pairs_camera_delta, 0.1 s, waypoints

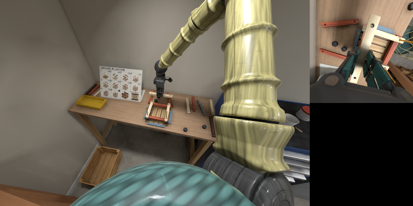R 42 -77 895, 1 69 72, -23 70 -67, 21. Base. Head -27 46. Camera 782, 0 -69 -72

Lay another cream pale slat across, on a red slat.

position x=+0 y=+4 z=+5 rotation rx=-0.4 ry=+0.0 rz=-0.1 grip=-21 | base forward=+0 left=+0 turn_left=+0.1
